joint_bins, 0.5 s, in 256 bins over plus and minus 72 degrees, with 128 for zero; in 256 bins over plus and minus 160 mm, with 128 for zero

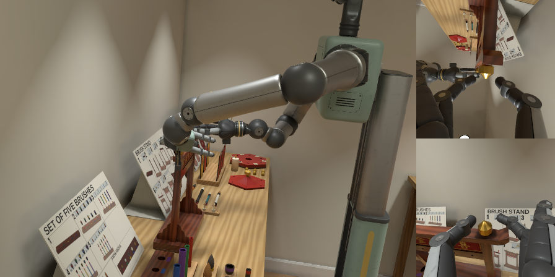R joints 22 20 -80 113 69 -30 94, 549 14 369, 98 19 -8, 19 -98 -3, 35, tips 0 -26 145, 23 91 139, 0 27 146, -23 95 136. L joints 83 70 -104 90 -27 51 -43, 552 267 371, 13 -89 -44, 99 15 1, 33, tips 0 26 145, 23 -102 130, 0 -25 147, -23 -102 130. Torso joints 928. Base. Camera 283 1555 743, 14 -96 -25, -98 -16 9

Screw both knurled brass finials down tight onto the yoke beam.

128 127 130 132 129 125 123 69 128 128 128 128 129 127 128 128 128 128 131 125 131 129 129 130 125 128 129 68 128 128 128 128 128 128 128 128 128 128 127 127 128 128 128 128
